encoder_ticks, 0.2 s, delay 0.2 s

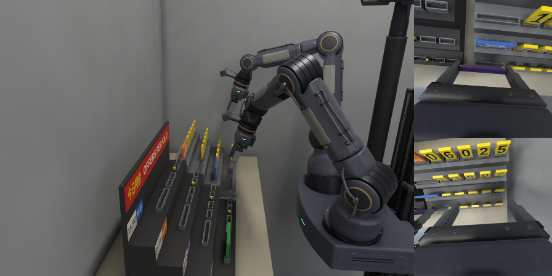R joints -12 1 -32 98 -12 56 -19, 433 -401 253, 34 0 -94, 0 -100 0, 110. L joints -40 47 18 92 -51 59 84, 412 -138 141, 34 0 -94, 0 -100 0, 99. Torso joints 473. Base. Camera 421 1008 620, 7 -94 -33, -100 -8 2
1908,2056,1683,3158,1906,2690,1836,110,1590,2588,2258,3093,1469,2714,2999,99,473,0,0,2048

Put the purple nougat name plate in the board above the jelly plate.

1909,2056,1682,3158,1907,2689,1835,110,1698,2438,2277,3223,1485,2692,2923,91,473,0,0,2048
